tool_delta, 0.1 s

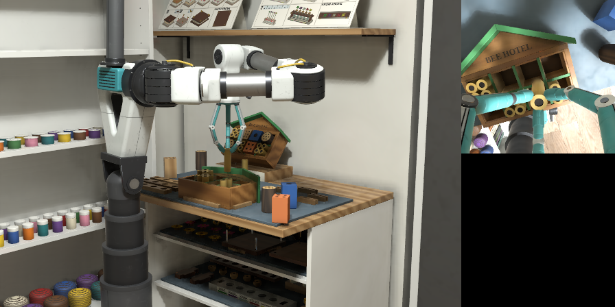R -10 347 2037, -1 100 0, -2 0 -100, 17, tips 0 -14 199, 13 8 200, -13 8 199. Base. Camera 1370, 0 18 98, 100 0 0

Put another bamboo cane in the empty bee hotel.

R511555504499500504485t500509497i486492495m515493495 B500500500
